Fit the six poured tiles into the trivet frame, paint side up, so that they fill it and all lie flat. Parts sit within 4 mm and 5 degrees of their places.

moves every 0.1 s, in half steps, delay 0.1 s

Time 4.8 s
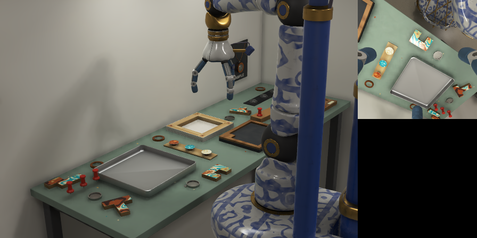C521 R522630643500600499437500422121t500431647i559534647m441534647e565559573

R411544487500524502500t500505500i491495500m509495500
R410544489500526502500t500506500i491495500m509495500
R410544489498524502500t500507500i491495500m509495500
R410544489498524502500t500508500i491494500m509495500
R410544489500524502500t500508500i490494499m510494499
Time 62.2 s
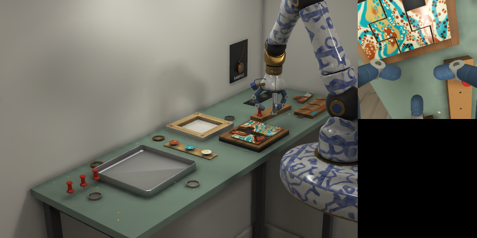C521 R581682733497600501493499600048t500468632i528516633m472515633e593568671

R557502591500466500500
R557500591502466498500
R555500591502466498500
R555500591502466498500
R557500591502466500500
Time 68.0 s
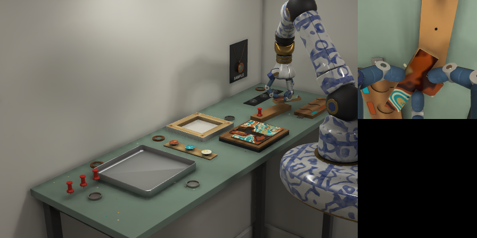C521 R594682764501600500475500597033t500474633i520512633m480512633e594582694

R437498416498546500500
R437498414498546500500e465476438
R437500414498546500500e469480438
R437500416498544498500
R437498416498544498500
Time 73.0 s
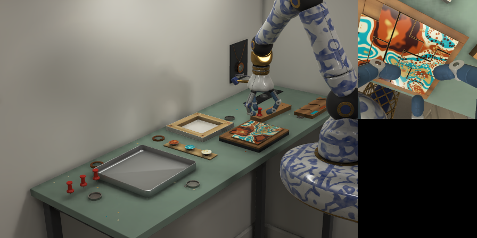C521 R567676716498600499574502568048t500468633i527516633m473516633e590564654

R522434507
R510460505500502498500
R502488500
hold
hold
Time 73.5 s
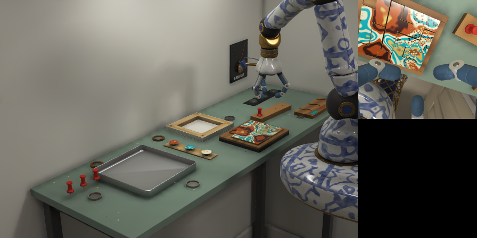C521 R573663717499600500578501563048t500468632i527516633m473516633e600561651

hold
hold
hold
hold
hold
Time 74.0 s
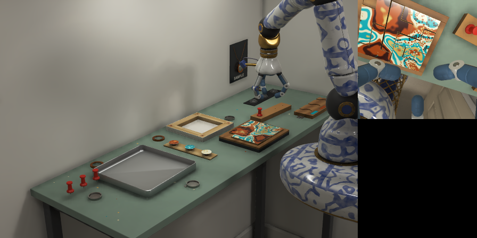C521 R573663717500600500577500563048t500468632i527516633m473516633e600561651

hold
hold
hold
hold
hold
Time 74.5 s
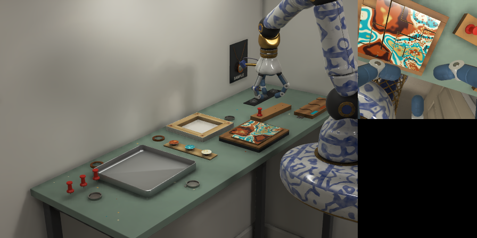C521 R573663717500600500577500563048t500468632i527516633m473516633e600561651

done
